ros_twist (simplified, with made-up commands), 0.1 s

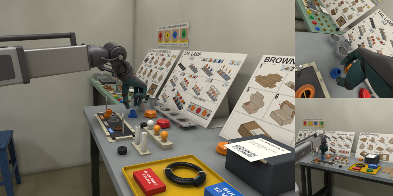R 664 397 54, 1 0 -100, 68 73 1, 38, tips 15 21 122, 23 74 123, 6 74 122, -8 31 78, -19 33 70. Base. Camera 638 -459 282, 10 97 -23, 100 -9 3

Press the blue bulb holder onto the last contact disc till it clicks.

twist: {linear: {x: 0.000, y: 0.000, z: 0.000}, angular: {x: 0.00, y: 0.00, z: 0.00}}
gripper: {position: 0.037}
thumb: {thumb_x: 0.000, thumb_y: 0.000, thumb_z: 0.000}
index: {index_x: 0.000, index_y: 0.000, index_z: 0.000}
middle: {middle_x: 0.000, middle_y: 0.000, middle_z: 0.000}
ring: {ring_x: 0.000, ring_y: 0.000, ring_z: 0.000}
little: {little_x: 0.000, little_y: 0.000, little_z: 0.000}
cmd_vel: {linear: {x: 0.000, y: 0.000}, angular: {z: 0.00}}
